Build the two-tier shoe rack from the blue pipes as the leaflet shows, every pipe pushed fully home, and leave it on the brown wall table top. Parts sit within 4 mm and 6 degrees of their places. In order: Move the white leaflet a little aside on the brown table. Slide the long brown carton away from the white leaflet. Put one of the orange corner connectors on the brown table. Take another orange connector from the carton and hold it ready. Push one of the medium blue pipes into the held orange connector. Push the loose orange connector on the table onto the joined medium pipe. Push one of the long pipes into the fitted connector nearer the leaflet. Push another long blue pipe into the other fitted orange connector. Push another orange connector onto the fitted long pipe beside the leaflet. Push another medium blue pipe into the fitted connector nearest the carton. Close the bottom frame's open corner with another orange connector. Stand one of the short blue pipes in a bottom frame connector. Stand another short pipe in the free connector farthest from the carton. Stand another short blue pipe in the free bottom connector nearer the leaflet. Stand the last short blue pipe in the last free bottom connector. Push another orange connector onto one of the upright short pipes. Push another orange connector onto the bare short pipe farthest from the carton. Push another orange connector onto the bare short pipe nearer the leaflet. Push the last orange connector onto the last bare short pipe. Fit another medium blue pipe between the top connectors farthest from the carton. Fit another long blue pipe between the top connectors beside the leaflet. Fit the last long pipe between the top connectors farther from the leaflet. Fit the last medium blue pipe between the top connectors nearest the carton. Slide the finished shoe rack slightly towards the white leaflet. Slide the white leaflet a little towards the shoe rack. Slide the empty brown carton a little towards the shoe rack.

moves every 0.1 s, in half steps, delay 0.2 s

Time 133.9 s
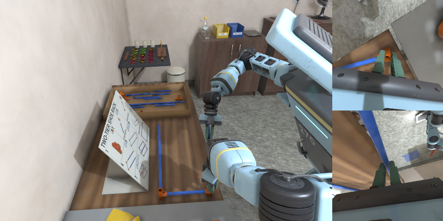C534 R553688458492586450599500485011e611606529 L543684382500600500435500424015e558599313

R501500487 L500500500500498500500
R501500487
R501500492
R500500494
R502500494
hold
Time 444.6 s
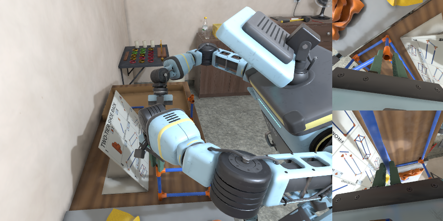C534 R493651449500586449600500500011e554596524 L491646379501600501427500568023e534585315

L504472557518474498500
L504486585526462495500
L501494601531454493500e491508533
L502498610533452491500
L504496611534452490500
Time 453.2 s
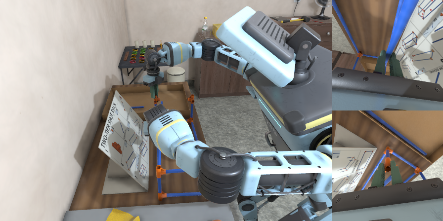C534 R483647504500600493566505575015e558591527 L491652425500586551400500499011e530598330

hold
hold
hold
hold
R501500498500490500500
R501500496500478500500 L502498501
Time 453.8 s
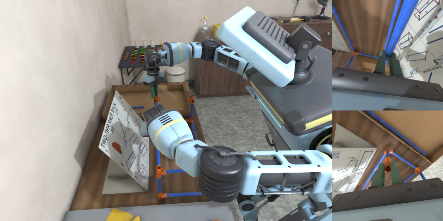C534 R483647504500600493566505575015e558591527 L489652425497586551400500495011e530598331

R500500496500474500500 L502498501502502501500
R499500497499474502500
R499500497499474502500 L503500499
R501500496502474501500
R502500494503484499500
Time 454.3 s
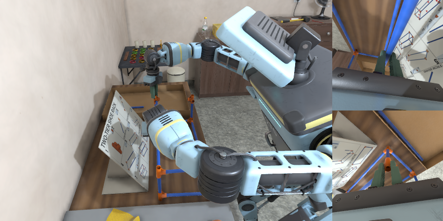C534 R483647503501600493549506587015e558592527 L490652425498586552400500496011e530598330

R500500494504496500500
R500502494
R500500494504500501500
R500500496 L497500501
hold
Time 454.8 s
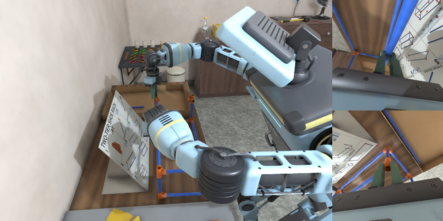C534 R483647502501600496541503591015e557591526 L490652425498586552400500496011e530598330

L498500499500498500500
R500500500501502498500
R501500498501512498500 L498500499
R501500498500522500500 L498500499500498500500
R500500500502526501500 L497500501500496500500
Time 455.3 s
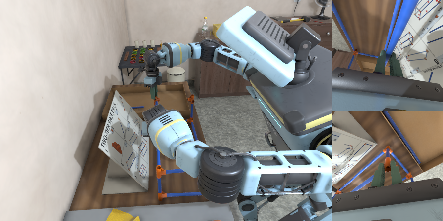C534 R483647501502600497544502590015e556591526 L489652425497586551400500495011e530598330

R502500501503526499500
R501500498501524498500e501492498 Le500498500
R501500498500522500500
R501500498500514500500
hold
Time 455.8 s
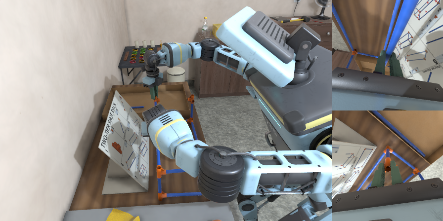C534 R483647501501600497564501577015e557590526 L489652425497586551400500494011e530598330

hold
R501500498
R500500496502500501500
R500500496504500500500
R500500494
R501500496502500501500
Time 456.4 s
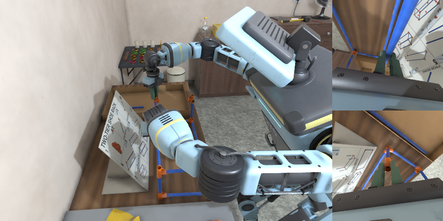C534 R483647501501600498566501575015e557590526 L489652425497586551400500494011e530598330

hold
hold
hold
L499500502
L499500504
